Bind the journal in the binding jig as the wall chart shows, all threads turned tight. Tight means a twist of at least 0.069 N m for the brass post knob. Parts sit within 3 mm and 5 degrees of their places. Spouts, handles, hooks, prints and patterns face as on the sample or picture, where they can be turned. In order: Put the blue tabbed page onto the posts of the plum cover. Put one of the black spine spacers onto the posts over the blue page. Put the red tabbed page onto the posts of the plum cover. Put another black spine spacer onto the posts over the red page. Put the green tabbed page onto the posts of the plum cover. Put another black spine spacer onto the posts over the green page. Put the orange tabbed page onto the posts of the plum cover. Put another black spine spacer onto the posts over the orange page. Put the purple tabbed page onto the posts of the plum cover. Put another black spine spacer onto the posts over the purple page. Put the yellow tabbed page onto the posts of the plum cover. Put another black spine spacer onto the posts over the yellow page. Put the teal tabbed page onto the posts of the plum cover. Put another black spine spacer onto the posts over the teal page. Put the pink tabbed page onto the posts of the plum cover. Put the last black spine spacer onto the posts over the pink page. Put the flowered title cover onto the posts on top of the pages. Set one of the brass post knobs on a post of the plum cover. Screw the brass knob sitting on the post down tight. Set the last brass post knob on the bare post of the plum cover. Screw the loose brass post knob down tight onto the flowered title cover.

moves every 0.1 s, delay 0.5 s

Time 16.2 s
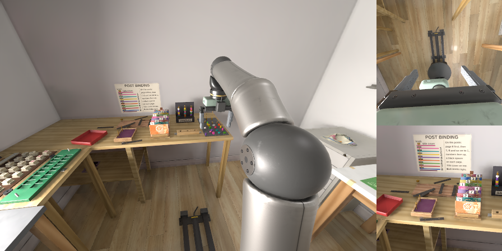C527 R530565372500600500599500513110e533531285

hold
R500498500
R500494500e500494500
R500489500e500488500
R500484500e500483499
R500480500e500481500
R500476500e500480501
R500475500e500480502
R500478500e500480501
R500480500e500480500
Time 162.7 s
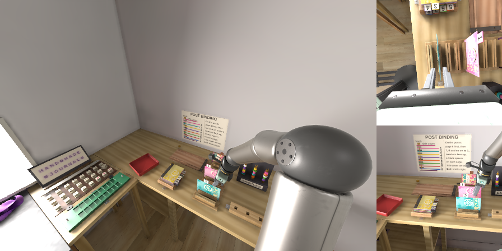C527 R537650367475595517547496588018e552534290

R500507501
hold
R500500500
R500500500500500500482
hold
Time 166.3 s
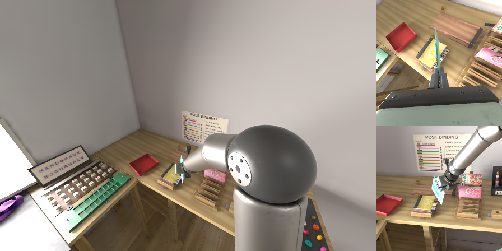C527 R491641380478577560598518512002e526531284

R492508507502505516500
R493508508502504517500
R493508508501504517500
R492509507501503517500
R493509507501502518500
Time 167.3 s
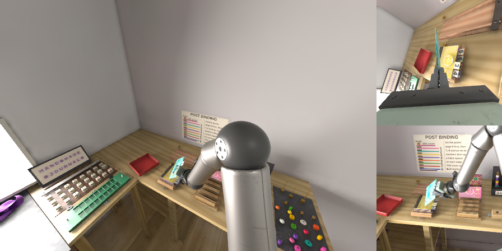C527 R483650388453551572570571495002e528540305

R492509508498499518500
R493508508498499517500
R495507507498499515500
R496505505499500511500
R498504503500500507500
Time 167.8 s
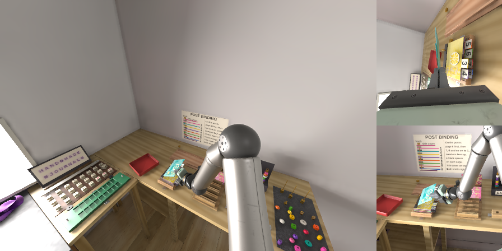C527 R479654392440536571544589492002e535550321

R499502501500500504500
hold
hold
hold
hold
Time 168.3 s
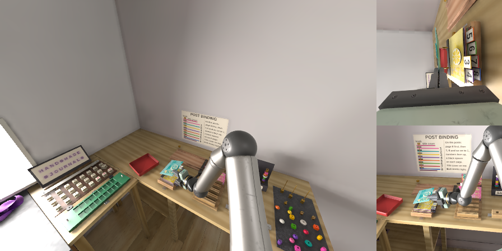C527 R477658396432522570521597490002e541561331

R500502500
R501505501
R501507501
R501509501
R501510501500499498500
R500510500499499497500
R499508500498500496500
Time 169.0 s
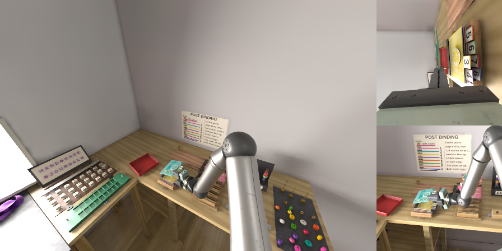C527 R477659396432521570520597490002e541562332

R499506500498500496500
hold
hold
R501500501
hold
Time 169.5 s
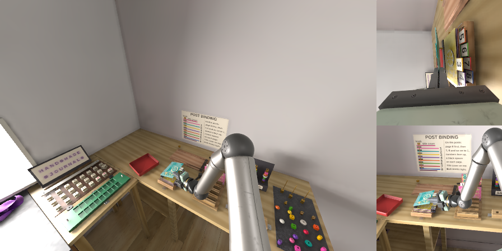C527 R477664396432525569524596489002e540564334

hold
hold
R500500500500501500532
hold
hold
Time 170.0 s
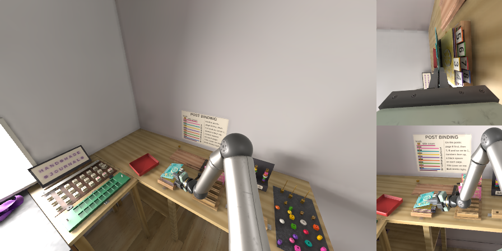C527 R477664396433527569526596488002e540564334

hold
R500500499499500500500
R501500499496500499500
R503501498493501497500
R505502496489502496500e496485487
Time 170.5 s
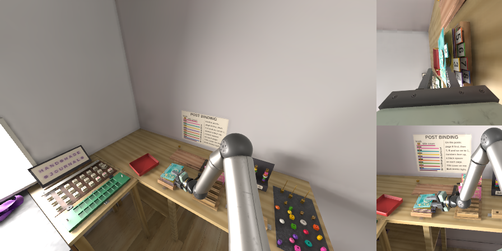C527 R477665396433527569525596487034e540564334

R506502494487502495500
R508501492487501493500
R508498492487501491500
R508494492488500489500
R507491493491499487500
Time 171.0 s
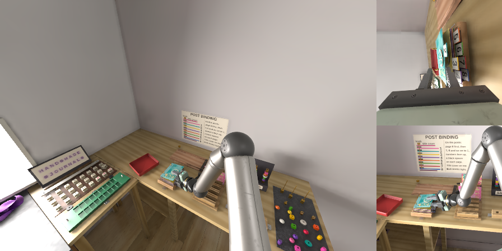C527 R478665395436539566529592475034e539560331

R507491495494498486500
R504494497498495485500
R503498499502493484500
R502500500505492483500
R502500500505492483500
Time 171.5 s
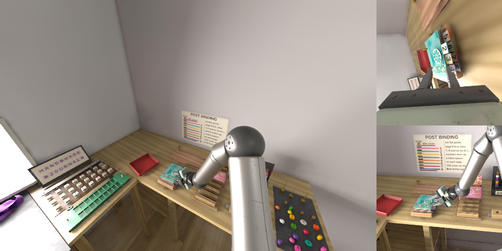C527 R482663391445561557544579458034e538549319

R502500500504492484500
R503500501503492484500
R503500501503491484500
R503500501503491484500
R503500500502491483500
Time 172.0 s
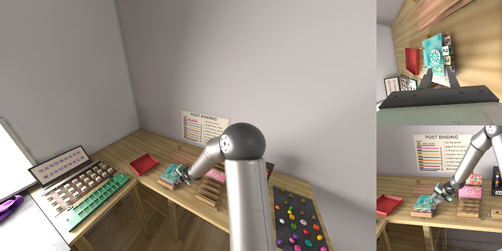C527 R484661390459574554571563467034e531544312

R503499500501491483500
R504499501500491484500
R504500501500491484500
R504499502499490484500
R504499502498490485500
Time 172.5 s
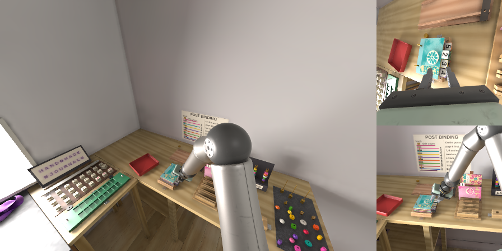C527 R486661391475581552591538485034e521542308

R506499503498490485500
R504499502497489484500
R506498503496489484500e507504509
R507499504496489485500
R507499505495489486500
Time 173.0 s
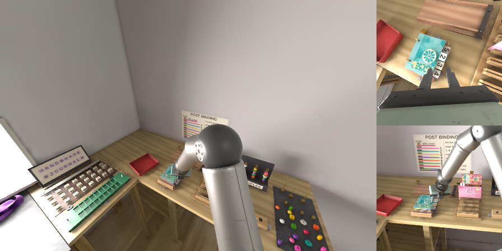C527 R488661392492588548600506504034e517543307

R506499506494489486500
R508499506494489486506
R508499507494488487500
R508499508494488487500
R509500509493489487500
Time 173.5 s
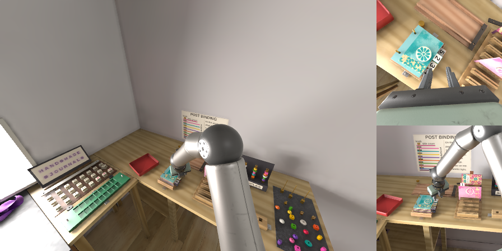C527 R491660393507591542595481524034e520545312

R509500510493489488500
R511500511493488488500
R512500512493488488500
R511500513493488488500
R512501515492488489500
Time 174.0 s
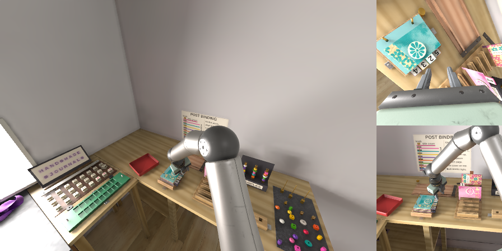C527 R496660398524591533578462550040e520549318

R513502516492488489500
R515502517493488488500
R515502518493488488500
R515503520493489489500
R517504522493489489500
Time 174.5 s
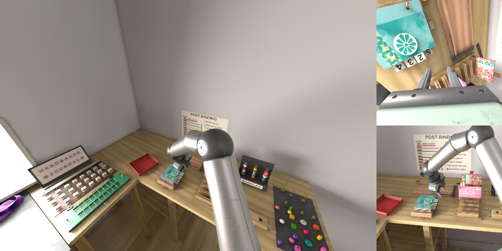C527 R502660405536589528557456569040e520556325

R518505524493488488500
R520505525493488488500
R521506526493488488500
R522507527493488488500
R523509528493489488500
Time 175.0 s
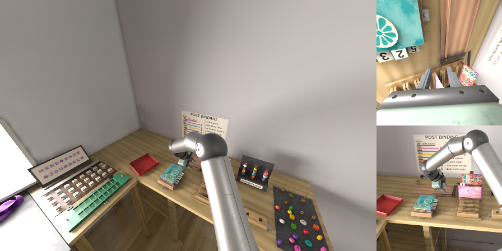C527 R510661415549584525530458586040e519565333

R524509530493489488500
R526510531493489488500
R527512531493489487500
R529513530492488487500
R529514530492488488500
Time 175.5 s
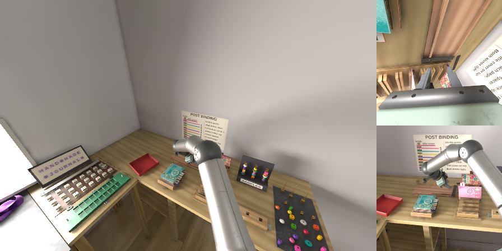C527 R524666432563573526498469595040e518578342

R530515529492489489500
R529515527492489490500
R524512521494490492500
R517509514496493495500
R509505508497496497500
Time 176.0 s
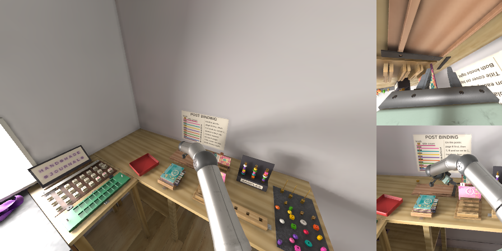C527 R538672447572563529474485595040e519599350

R504502504
hold
hold
hold
R500502501
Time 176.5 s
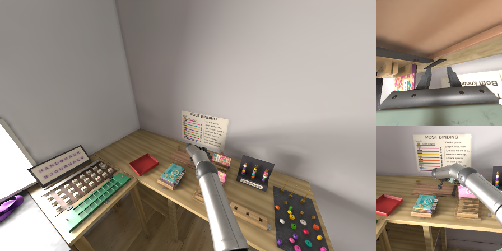C527 R549678457575557533459501591040e521614353

R501505502
R502509503500499500500
R503510503
R502507503
R500506501
hold
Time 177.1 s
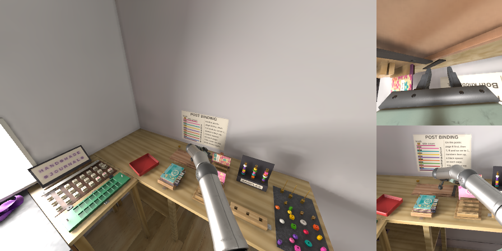C527 R549679458575557534459500591040e522617354

hold
R500501500500500500486
hold
hold
hold
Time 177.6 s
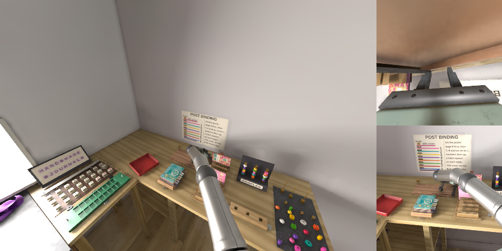C527 R550682459575557534458500591040e522621354

hold
hold
R500500500500500500494
hold
R500501500
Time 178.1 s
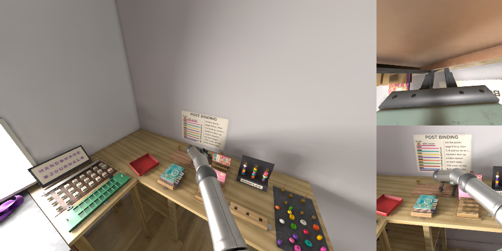C527 R550682459575557535458500591026e522621354

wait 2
R498501499
R496501498
R494501497
R494501497
R495501497
R497501499
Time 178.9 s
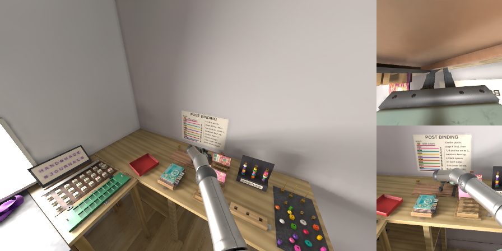C527 R549682458575556534458500591021e521621354

hold
R500501500500501500497
R500501500500500500492
hold
hold
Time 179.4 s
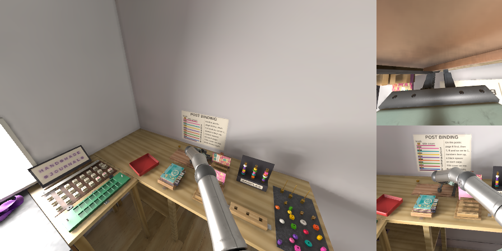C527 R547682457575556535458500591020e520618354

hold
R500498501
R498495500
R495489499
R491485498499497500500
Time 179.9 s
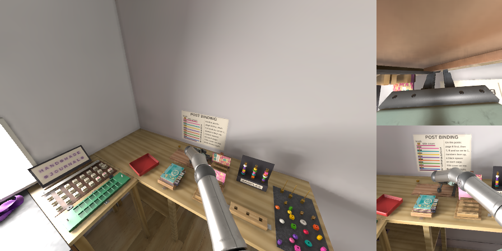C527 R547682457575556534459500591019e520619354

R486484498498494501500e502473498
R481485499498492501500
R476488502498490501500
R470491505498487500500
R465494507498486501500
R461496508498485501500
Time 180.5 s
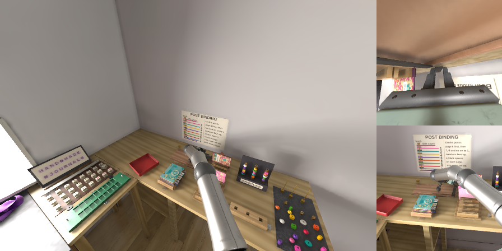C527 R544677456574557536456501590019e520610353

R460496510499484502500
R460497510498483502500
R459498510498482502500
R459498510498482502500
R460498510498483502500
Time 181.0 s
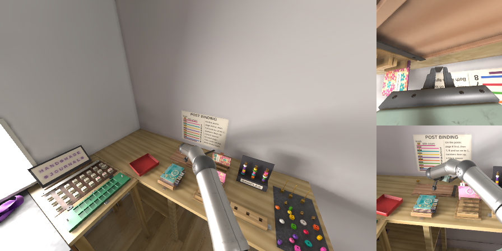C527 R525672459562560551434504575019e516601350

R461499511498483503500
R461500510498482503500
R461499510498482503500e503507502
R460499510498482503500
R462500511498482503500
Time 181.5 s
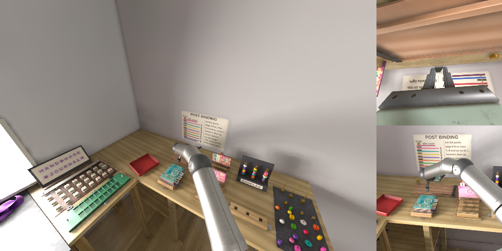C527 R505670464542563565415504552019e512599349

R464499510498483502500
R467500509498485502500
R475500507499488502500
R485500504500492501500
R493499502
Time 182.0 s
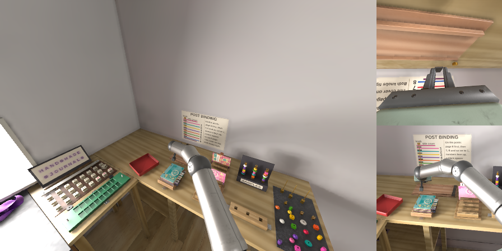C527 R483670469516568572402501521019e512604350

hold
hold
hold
hold
R500503500
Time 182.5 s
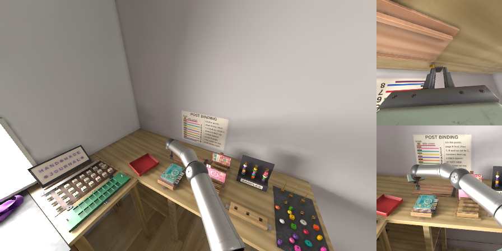C527 R470670473498570572400498499019e510612351

R500507500500501500500
R500511499
R500513499501502499500
R502512499
R503508499500502500500
R508503500500504500500
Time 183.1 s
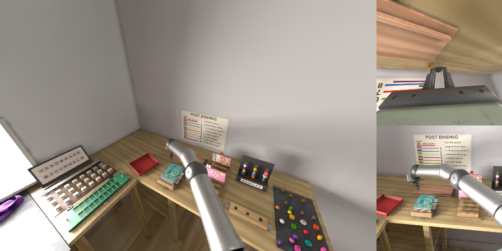C527 R469671473498570571400498500019e509613351

R508501500500505500500
R508500500500506500500
R509499500500507500500
R511500499500508499500
R512500499500508499500
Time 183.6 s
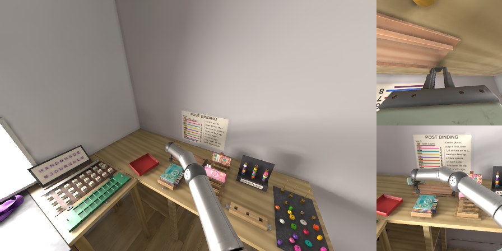C527 R471676472501569572400499503019e508615351

R512500498500508500500
R513501498500508500500
R514500498500508500500
R514500498500508500500
R514500497500508500500
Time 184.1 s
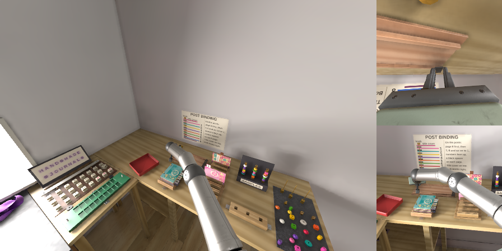C527 R476676472511569571401499516019e507616350

R514500497500508500500
R514500497500508500500
R513500496500508500500
R512500496500508500500
R512500496500508500500
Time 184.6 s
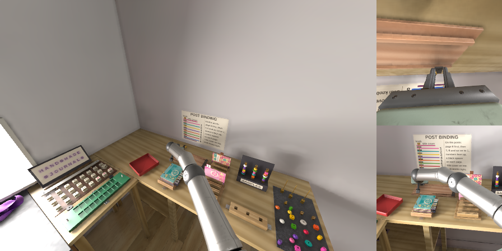C527 R483676471522569569405499531019e507615350

R513500494500507500500
R514500493500506499500
R515499492500504500500
R515501490499503500500e514480500
R516500489
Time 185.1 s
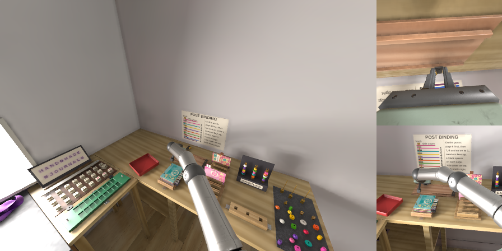C527 R491676469532569565411499545019e507615350

R516500488500501500500
R516499487
R517500487
R516501487
R516500488
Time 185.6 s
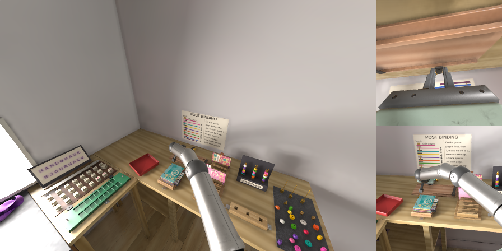C527 R499676465538569562415499553019e513605350

R514500489
R513500490
R510500493
R506500495
R503500498
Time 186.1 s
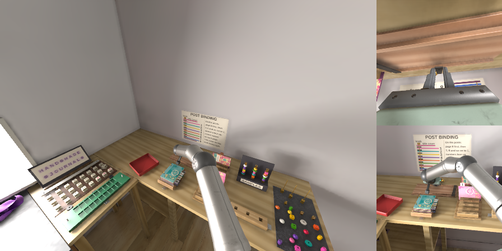C527 R508676458538569562415499553019e518592348

hold
hold
hold
R496500502
R492500505
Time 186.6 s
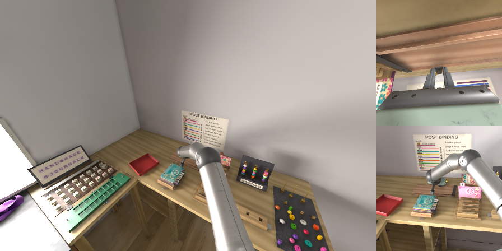C527 R513676454538569562415499553019e521588347

R489498506
R488496506
R490494503
R494494501
R497496500
